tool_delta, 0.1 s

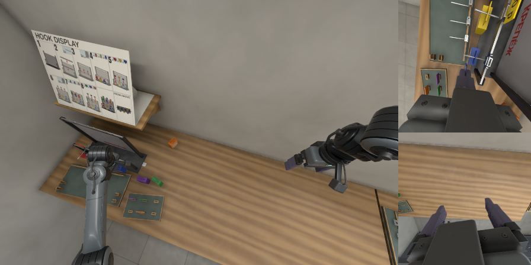R 363 520 143, 0 100 0, 100 0 -7, 94. L -434 772 201, -21 98 -1, 25 7 97, 2. Head 4 62. Camera 947, 0 88 47, 100 0 0

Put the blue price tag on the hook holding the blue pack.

R500500500500500500500 L529539488498499504499
